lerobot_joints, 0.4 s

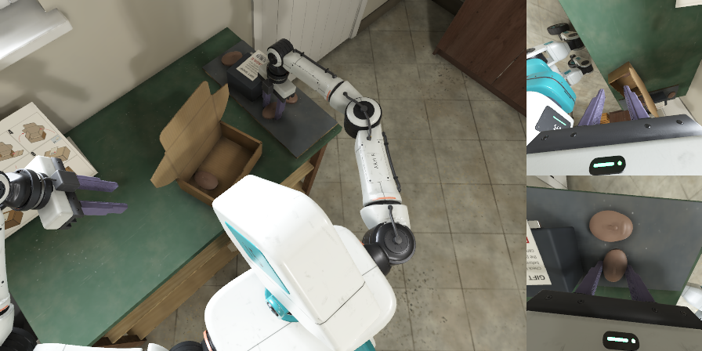R joints 94 30 -102 44 105 -85 -84, 619 -303 25, -2 9 -100, -99 -13 1, 54. L joints 119 53 -79 85 129 -105 -42, 430 219 334, 0 -47 -88, 100 0 0, 45. Torso joints 206. Base. Camera 52 79 1052, 33 -21 -92, -51 -86 1
{"right_j1.pos": 93.9, "right_j2.pos": 29.7, "right_j3.pos": -102.4, "right_j4.pos": 44.4, "right_j5.pos": 104.9, "right_j6.pos": -84.9, "right_j7.pos": -83.8, "right_grip.pos": 42, "left_j1.pos": 118.5, "left_j2.pos": 53.3, "left_j3.pos": -79.5, "left_j4.pos": 84.8, "left_j5.pos": 129.0, "left_j6.pos": -104.5, "left_j7.pos": -42.4, "left_grip.pos": 35, "t1.pos": 205.5, "forward.pos": 0.0, "left.pos": 0.0, "turn_left.pos": 0.0}

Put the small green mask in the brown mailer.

{"right_j1.pos": 95.8, "right_j2.pos": 29.8, "right_j3.pos": -101.6, "right_j4.pos": 44.5, "right_j5.pos": 104.7, "right_j6.pos": -87.3, "right_j7.pos": -83.5, "right_grip.pos": 40, "left_j1.pos": 118.5, "left_j2.pos": 53.3, "left_j3.pos": -79.4, "left_j4.pos": 84.9, "left_j5.pos": 129.0, "left_j6.pos": -104.5, "left_j7.pos": -42.4, "left_grip.pos": 35, "t1.pos": 205.6, "forward.pos": 0.1, "left.pos": -0.1, "turn_left.pos": 0.0}
